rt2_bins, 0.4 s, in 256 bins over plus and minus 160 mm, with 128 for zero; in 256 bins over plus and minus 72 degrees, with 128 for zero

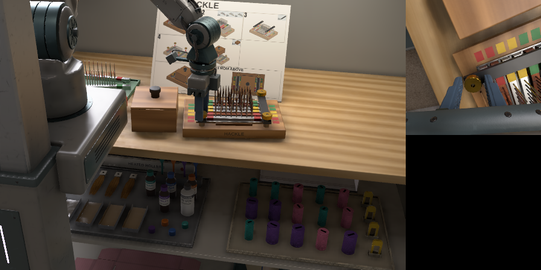R 366 -272 68, 0 0 -100, 99 -14 0, 36. Base. Camera -883 -466 716, 86 13 -49, 16 -99 2

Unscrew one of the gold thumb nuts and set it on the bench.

0 128 128 128 128 128 37 173 128 128 128
